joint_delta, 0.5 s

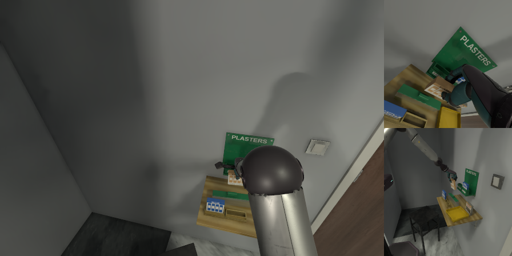R joints -31 48 -17 90 19 0 -4, 671 189 1099, 15 -1 -99, 98 14 15, 15, tips 15 31 124, 24 60 125, 7 61 125, -10 41 58, -21 41 52. Torso joints 883. Base. Camera 26 186 1787, 77 28 -57, 34 -94 0

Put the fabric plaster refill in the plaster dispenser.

R454555408358522541536485t501514496i499492497m499494497r499501499l500501499 B500500500
